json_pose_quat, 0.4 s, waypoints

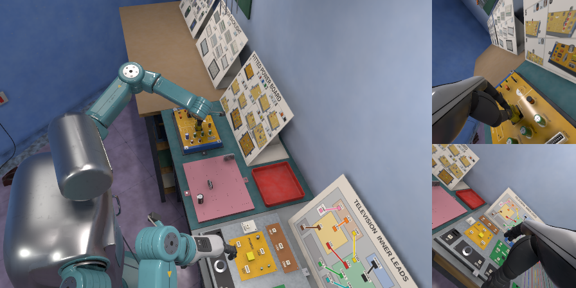R 402 -254 1119, 0 0 -100, 100 0 0, 96, tips 15 -12 123, 21 106 124, 4 106 125. L 541 399 923, 1 4 -100, 0 -100 -4, 0, tips 14 -40 123, 17 -52 124, 6 -44 70. Base. Camera 318 -536 1916, 20 61 -76, 96 -28 3
{"right": {"position": [0.402, -0.254, 1.119], "rotation": [0.000, -0.707, -0.707, -0.001], "gripper": 0.096, "thumb": [0.015, -0.012, 0.123], "index": [0.021, 0.106, 0.124], "middle": [0.004, 0.106, 0.125]}, "left": {"position": [0.541, 0.399, 0.923], "rotation": [0.019, -1.000, -0.001, -0.006], "gripper": 0.000, "thumb": [0.014, -0.040, 0.123], "index": [0.017, -0.052, 0.124], "middle": [0.006, -0.044, 0.070]}, "base": [0.000, 0.000, 0.000]}

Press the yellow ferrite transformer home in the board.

{"right": {"position": [0.404, -0.252, 1.120], "rotation": [0.000, -0.707, -0.707, 0.000]}, "left": {"position": [0.546, 0.387, 0.937], "rotation": [0.022, -1.000, -0.004, -0.002], "gripper": 0.004, "thumb": [0.016, -0.031, 0.124], "index": [0.016, -0.062, 0.125], "middle": [0.006, -0.044, 0.071]}}
